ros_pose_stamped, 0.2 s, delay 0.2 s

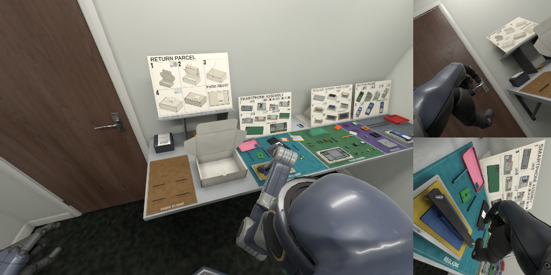R 340 -624 96, -17 -61 -77, 97 -26 -1, 20, tips 17 22 106, 17 72 108, 6 43 74, -10 40 66, -21 39 60. L 430 279 173, 64 -50 -57, -45 35 -82, 42, tips 15 -8 118, 15 -86 119, 7 -44 74, -10 -40 66, -21 -39 60. Base. Head -30 40. Camera 106 -43 663, 66 -38 -64, -50 -87 0
right_pose: {position: {x: 0.3399, y: -0.6238, z: 0.0960}, orientation: {x: 0.746, y: 0.573, z: -0.272, w: 0.203}}
right_gripper: {position: 0.0200}
right_thumb: {thumb_x: 0.0167, thumb_y: 0.0223, thumb_z: 0.1065}
right_index: {index_x: 0.0171, index_y: 0.0716, index_z: 0.1078}
right_middle: {middle_x: 0.0061, middle_y: 0.0431, middle_z: 0.0738}
right_ring: {ring_x: -0.0098, ring_y: 0.0399, ring_z: 0.0663}
right_little: {little_x: -0.0215, little_y: 0.0392, little_z: 0.0597}
left_pose: {position: {x: 0.4304, y: 0.2792, z: 0.1735}, orientation: {x: -0.389, y: 0.797, z: -0.415, w: 0.202}}
left_gripper: {position: 0.0422}
left_thumb: {thumb_x: 0.0153, thumb_y: -0.0076, thumb_z: 0.1179}
left_index: {index_x: 0.0148, index_y: -0.0860, index_z: 0.1188}
left_middle: {middle_x: 0.0066, middle_y: -0.0436, middle_z: 0.0739}
left_ring: {ring_x: -0.0100, ring_y: -0.0403, ring_z: 0.0660}
left_little: {little_x: -0.0214, little_y: -0.0389, little_z: 0.0597}
base: {forward: 0.0000, left: 0.0000, turn_left: 0.000}
head: {pan: -0.524, tilt: 0.699}

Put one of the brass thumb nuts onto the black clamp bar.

right_pose: {position: {x: 0.3435, y: -0.6037, z: 0.1108}, orientation: {x: 0.746, y: 0.573, z: -0.272, w: 0.202}}
right_thumb: {thumb_x: 0.0166, thumb_y: 0.0223, thumb_z: 0.1065}
right_index: {index_x: 0.0171, index_y: 0.0716, index_z: 0.1077}
right_middle: {middle_x: 0.0061, middle_y: 0.0431, middle_z: 0.0739}
right_ring: {ring_x: -0.0098, ring_y: 0.0399, ring_z: 0.0665}
right_little: {little_x: -0.0208, little_y: 0.0390, little_z: 0.0592}
left_gripper: {position: 0.0423}
left_thumb: {thumb_x: 0.0152, thumb_y: -0.0076, thumb_z: 0.1179}
left_index: {index_x: 0.0148, index_y: -0.0862, index_z: 0.1188}
left_middle: {middle_x: 0.0066, middle_y: -0.0432, middle_z: 0.0735}
left_ring: {ring_x: -0.0100, ring_y: -0.0404, ring_z: 0.0660}
left_little: {little_x: -0.0212, little_y: -0.0394, little_z: 0.0593}
head: {pan: -0.521, tilt: 0.699}
